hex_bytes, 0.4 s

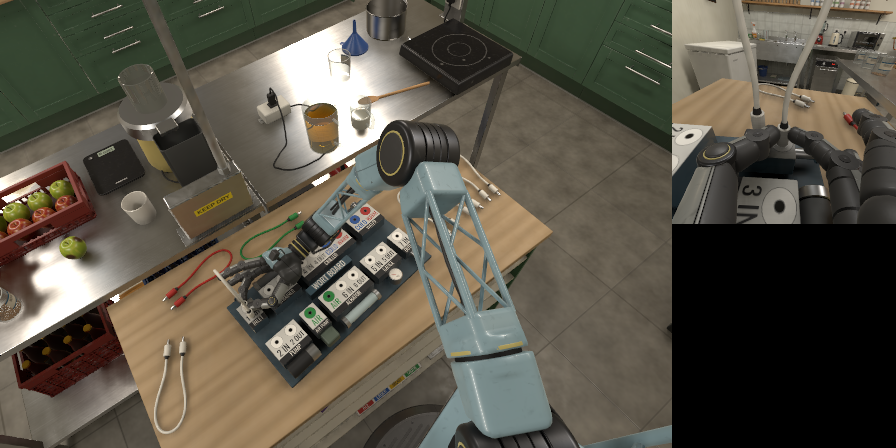R -305 1011 438, -71 25 -66, -68 -3 73, 8, tips 0 -17 174, 30 95 176, 0 14 177, -30 95 176. Base. Camera 1087, -6 83 55, 100 7 0

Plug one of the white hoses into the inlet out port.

823807727800800800EE780071A85280080080080094289A800800800800800800
